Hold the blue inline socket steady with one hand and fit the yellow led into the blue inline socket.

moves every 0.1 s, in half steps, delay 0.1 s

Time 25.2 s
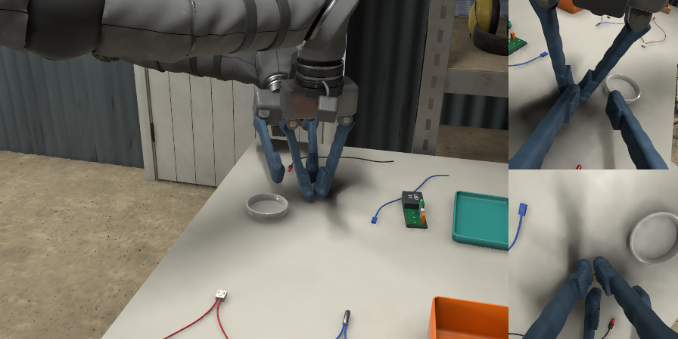C526 R518602433500600501402500482003e452525383 L511596438509539408401491486034e426561521

hold
hold
hold
hold
R504496488500504500500 L512496488500500498480
R510492474500508500500 L528494476502500498500
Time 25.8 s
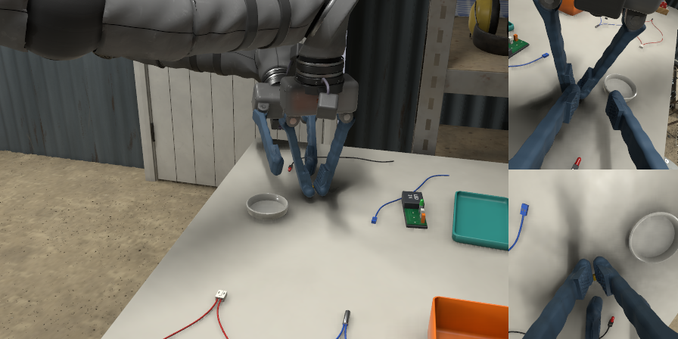C526 R518601433500600501402500482003e452525383 L511595440509539408401491487034e425560522

R519492450502514500500 L552494453502502496500
R527494428504520500500 L573494435504502494500
R533498414504524500500 L587498419504504492500
R535500406504526498500 L593500413506502490500
R533504410504526498500 L593504415506502490500
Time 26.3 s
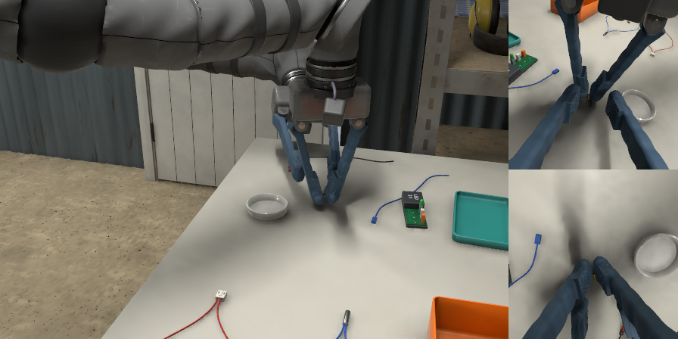C526 R523600422501600502400501493003e455527371 L523594430508540409401494489034e439557508

R531506414504524498500 L587508421506502492500
R525508432504520500500 L569508437506502494500
R517510450502514500500 L548510454
R510508472 L528508474504500496500
hold
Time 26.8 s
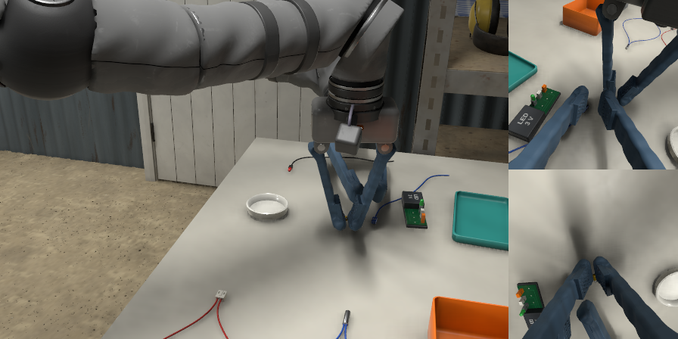C526 R528601408502600505400501507003e456528362 L537595417508542410400499490014e452548490

hold
hold
hold
hold
L502506498500498500486
L502510496
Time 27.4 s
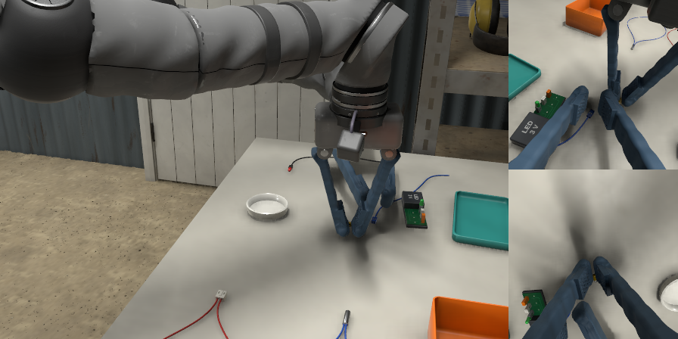C526 R528602407502600505400501508003e456528361 L538595416509542410400500490014e452548489

L502514494
L502514494500500500500
L500516496
L500514496
L500516498
